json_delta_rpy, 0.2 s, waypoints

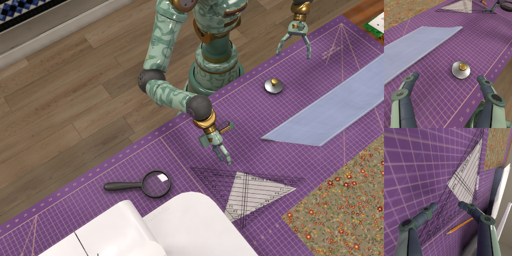R 467 -325 43, 66 -1 -75, 75 0 66, 28, tips 0 -20 96, 0 19 96. L 337 34 113, 48 -52 -71, -73 -68 0, 80, tips 0 46 96, 0 -45 97. Camera 859 -655 1072, -44 26 -86, 58 81 -5

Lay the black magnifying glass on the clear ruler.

{"right": {"position": {"x": -23.2, "y": -32.5, "z": 20.0}, "rotation": {"roll": 0.0, "pitch": -0.1, "yaw": 0.0}, "grip": 0.40, "thumb": {"thumb_x": 0.0, "thumb_y": -3.0, "thumb_z": 0.0}, "index": {"index_x": 0.0, "index_y": 3.0, "index_z": 0.0}}, "left": {"position": {"x": -0.3, "y": -0.7, "z": -0.2}, "thumb": {"thumb_x": 0.0, "thumb_y": 0.1, "thumb_z": -0.2}, "index": {"index_x": 0.0, "index_y": -0.1, "index_z": -0.1}}}
